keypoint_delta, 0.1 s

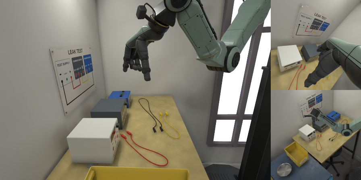R -5 101 515, -13 99 2, -56 -9 82, 93, tips 19 -13 148, 23 124 149, 6 74 132, -17 78 137. Camera 457, -2 32 95, 100 5 0

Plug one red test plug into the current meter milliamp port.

R500500500494499509506501490t500500500i497502499m502478463r503470444
